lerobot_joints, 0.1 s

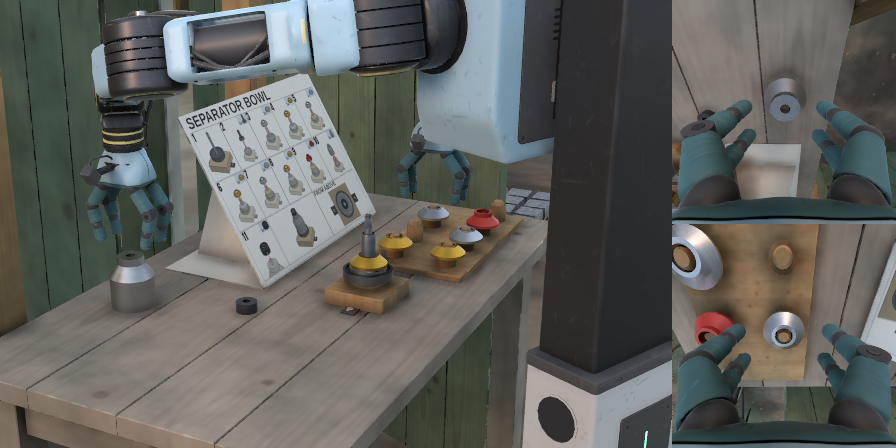R joints 76 49 -102 85 82 -67 15, 501 -268 65, 0 0 -100, 91 41 0, 79, tips 19 -48 131, 19 47 131, -19 48 131, -19 -48 131. L joints 79 48 -98 73 -92 72 50, 546 318 104, -1 -1 -100, 91 41 -1, 66, tips 19 41 131, 19 -41 131, -19 -41 131, -19 41 131. Torso joints 806. Base. Camera -805 993 640, 74 -59 -33, -62 -78 0
{"right_j1.pos": 76.3, "right_j2.pos": 48.5, "right_j3.pos": -102.0, "right_j4.pos": 85.4, "right_j5.pos": 82.1, "right_j6.pos": -67.3, "right_j7.pos": 15.1, "right_grip.pos": 71, "right_thumb_x.pos": 19.1, "right_thumb_y.pos": -47.5, "right_thumb_z.pos": 130.7, "right_index_x.pos": 18.6, "right_index_y.pos": 47.5, "right_index_z.pos": 130.9, "right_middle_x.pos": -18.6, "right_middle_y.pos": 47.8, "right_middle_z.pos": 131.1, "right_ring_x.pos": -18.6, "right_ring_y.pos": -47.6, "right_ring_z.pos": 131.2, "left_j1.pos": 79.3, "left_j2.pos": 47.6, "left_j3.pos": -98.5, "left_j4.pos": 72.6, "left_j5.pos": -91.8, "left_j6.pos": 72.2, "left_j7.pos": 49.8, "left_grip.pos": 59, "left_thumb_x.pos": 18.5, "left_thumb_y.pos": 41.5, "left_thumb_z.pos": 131.2, "left_index_x.pos": 18.6, "left_index_y.pos": -41.2, "left_index_z.pos": 131.1, "left_middle_x.pos": -18.6, "left_middle_y.pos": -41.1, "left_middle_z.pos": 130.9, "left_ring_x.pos": -18.6, "left_ring_y.pos": 41.3, "left_ring_z.pos": 131.0, "t1.pos": 805.6, "forward.pos": 0.0, "left.pos": 0.0, "turn_left.pos": 0.0}

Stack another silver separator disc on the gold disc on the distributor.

{"right_j1.pos": 73.6, "right_j2.pos": 46.7, "right_j3.pos": -102.4, "right_j4.pos": 82.2, "right_j5.pos": 81.2, "right_j6.pos": -64.7, "right_j7.pos": 14.4, "right_grip.pos": 48, "right_thumb_x.pos": 19.1, "right_thumb_y.pos": -33.5, "right_thumb_z.pos": 130.8, "right_index_x.pos": 18.6, "right_index_y.pos": 34.8, "right_index_z.pos": 131.0, "right_middle_x.pos": -18.6, "right_middle_y.pos": 35.1, "right_middle_z.pos": 131.1, "right_ring_x.pos": -18.6, "right_ring_y.pos": -34.8, "right_ring_z.pos": 131.2, "left_j1.pos": 79.2, "left_j2.pos": 47.6, "left_j3.pos": -98.5, "left_j4.pos": 72.5, "left_j5.pos": -91.8, "left_j6.pos": 72.2, "left_j7.pos": 49.8, "left_grip.pos": 60, "left_thumb_x.pos": 18.5, "left_thumb_y.pos": 42.3, "left_thumb_z.pos": 131.1, "left_index_x.pos": 18.6, "left_index_y.pos": -41.3, "left_index_z.pos": 130.7, "left_middle_x.pos": -18.6, "left_middle_y.pos": -41.2, "left_middle_z.pos": 131.0, "left_ring_x.pos": -18.6, "left_ring_y.pos": 41.3, "left_ring_z.pos": 131.0, "t1.pos": 805.6, "forward.pos": 0.0, "left.pos": 0.0, "turn_left.pos": 0.0}
